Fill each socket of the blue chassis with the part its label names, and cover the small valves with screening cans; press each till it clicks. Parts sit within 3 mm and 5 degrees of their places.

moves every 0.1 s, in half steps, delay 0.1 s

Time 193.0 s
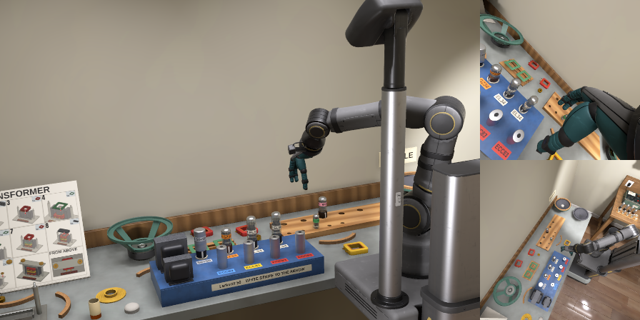C517 R534636637498600497469503595069t513498605i518580606m503580605e617582581

hold
hold
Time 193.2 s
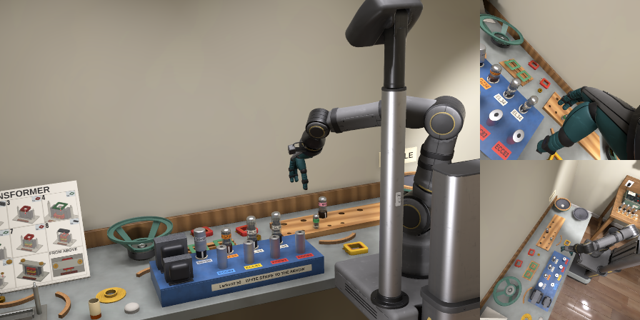C517 R534636637498600497469503595069t513498605i518580606m503580605e617582581

done
